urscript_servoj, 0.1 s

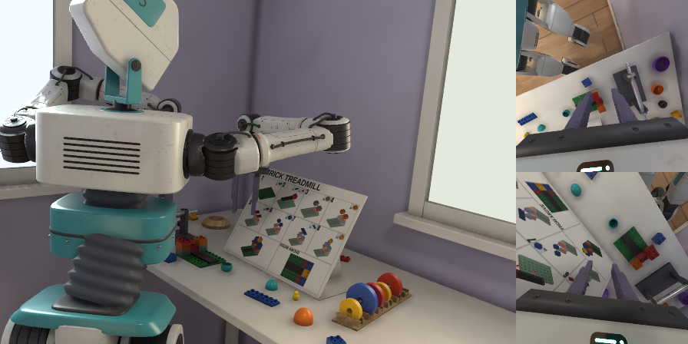R joints 114 64 -109 119 -80 87 57, 388 -282 156, 0 0 -100, 6 100 0, 46. L joints 114 5 -102 97 -67 79 28, 369 -46 182, 0 0 -100, 86 51 0, 47. Torso joints 285. Base. Camera -1193 -393 584, 98 5 -19, 6 -100 7
servoj([1.9915, 1.1119, -1.9102, 2.0840, -1.3949, 1.5186, 0.9979]) # right
rq_move(164) # right
servoj([1.9918, 0.0838, -1.7762, 1.6900, -1.1675, 1.3723, 0.4898]) # left
rq_move(162) # left
set_torso([0.285])
set_base([0.000, 0.000, 0.0000])

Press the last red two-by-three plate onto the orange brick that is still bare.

servoj([1.9912, 1.1102, -1.9105, 2.0826, -1.3944, 1.5197, 0.9980]) # right
servoj([1.9919, 0.0849, -1.7761, 1.6917, -1.1685, 1.3706, 0.4907]) # left
set_base([0.005, -0.001, -0.1285])
